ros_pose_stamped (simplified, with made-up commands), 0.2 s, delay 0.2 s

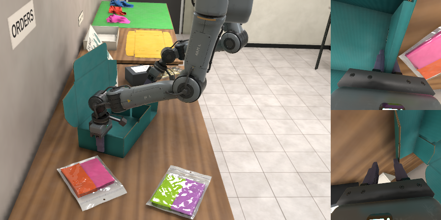R 304 -295 78, 48 20 -85, 22 91 34, 43. L 410 156 27, 0 0 -100, 22 97 0, 13. Base. Camera 79 1286 863, 7 -87 -49, -99 -10 5
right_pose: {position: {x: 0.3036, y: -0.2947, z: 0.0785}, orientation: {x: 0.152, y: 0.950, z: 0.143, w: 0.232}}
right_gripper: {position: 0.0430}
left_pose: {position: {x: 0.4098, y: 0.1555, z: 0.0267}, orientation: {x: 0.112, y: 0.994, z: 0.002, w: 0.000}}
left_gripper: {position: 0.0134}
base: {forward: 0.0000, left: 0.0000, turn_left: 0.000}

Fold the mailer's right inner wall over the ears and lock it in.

right_pose: {position: {x: 0.3094, y: -0.2668, z: 0.0461}, orientation: {x: 0.173, y: 0.920, z: 0.259, w: 0.239}}
right_gripper: {position: 0.0598}
left_pose: {position: {x: 0.4083, y: 0.1531, z: 0.0249}, orientation: {x: 0.114, y: 0.994, z: -0.001, w: 0.002}}
left_gripper: {position: 0.0079}
